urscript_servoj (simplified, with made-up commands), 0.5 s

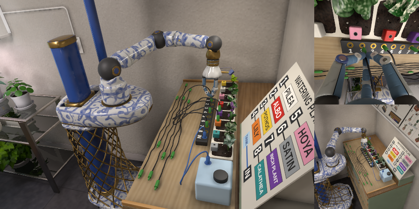R joints -65 80 -89 92 72 87 88, 528 137 103, -3 -14 -99, -42 -90 14, 1, tips 0 -12 145, 7 2 148, -7 3 148. Torso joints 582. Base. Camera 622 -910 661, -31 81 -50, 95 29 -11
servoj([-1.1370, 1.3934, -1.5598, 1.6085, 1.2568, 1.5235, 1.5440])
rq_move(252)
set_thumb([0.000, -0.012, 0.145])
set_index([0.007, 0.002, 0.148])
set_middle([-0.007, 0.003, 0.148])
set_torso([0.582])
set_base([0.000, 0.000, 0.0000])

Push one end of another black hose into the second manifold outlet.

servoj([-1.1395, 1.3937, -1.5596, 1.6096, 1.2562, 1.5234, 1.5446])
rq_move(255)
set_thumb([0.000, -0.009, 0.144])
set_index([-0.004, -0.002, 0.142])
set_middle([0.004, -0.002, 0.142])
set_base([0.000, 0.000, 0.0001])
